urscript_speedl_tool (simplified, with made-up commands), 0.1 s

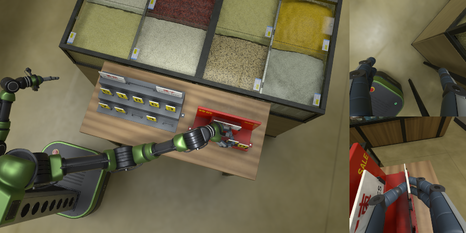R 248 1280 190, 71 66 -23, -32 2 -95, 0, tips 0 -7 144, 12 8 146, -12 8 146. L -792 1549 578, 8 96 26, 92 -18 36, 126, tips 0 75 145, 12 -74 147, -12 -74 147. Base. Camera 2210, -1 97 23, 100 1 0

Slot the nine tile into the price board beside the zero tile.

right: speedl(in_tool([-0.015, 0.006, 0.006, -0.04, 0.00, 0.03]), a=5)
right: rq_move(255)
right: set_thumb([0.000, 0.000, 0.000])
right: set_index([0.000, 0.000, 0.000])
right: set_middle([0.000, 0.000, 0.000])
left: speedl(in_tool([0.000, 0.000, 0.000, 0.00, 0.00, 0.00]), a=5)
left: rq_move(0)
left: set_thumb([0.000, 0.000, 0.000])
left: set_index([0.000, 0.000, 0.000])
left: set_middle([0.000, 0.000, 0.000])
set_base([0.000, 0.000, 0.00])
